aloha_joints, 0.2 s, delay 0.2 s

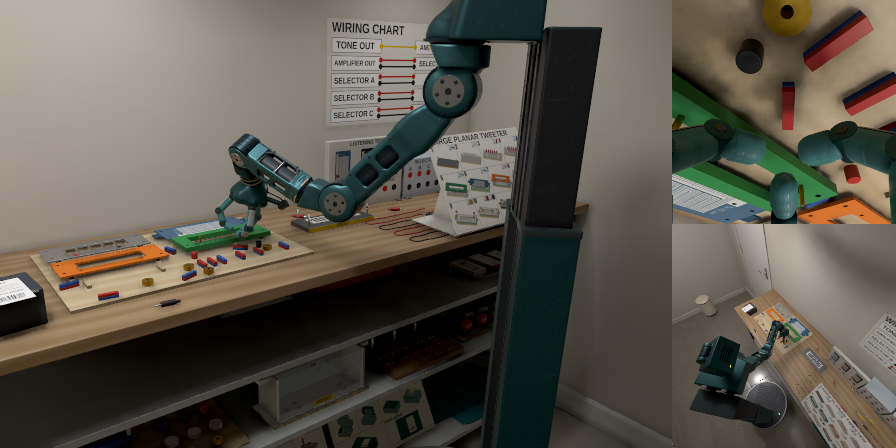R joints 12 37 81 -34 -106 -86, 600 -158 50, 34 4 -94, 37 91 17, 24, tips 0 -22 136, 17 10 137, -16 10 136. Torso joints 665. Base. Camera 137 1162 503, 14 -95 -29, -99 -16 2
[0.214, 0.641, 1.421, -0.597, -1.843, -1.499, 0.16, 0.000, -0.022, 0.136, 0.017, 0.010, 0.137, -0.016, 0.010, 0.136, 0.665, 0.000, 0.000, 0.000]

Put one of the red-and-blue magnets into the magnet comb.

[0.212, 0.635, 1.414, -0.595, -1.834, -1.491, 0.15, 0.000, -0.020, 0.136, 0.016, 0.010, 0.137, -0.017, 0.010, 0.137, 0.665, 0.000, 0.000, 0.000]
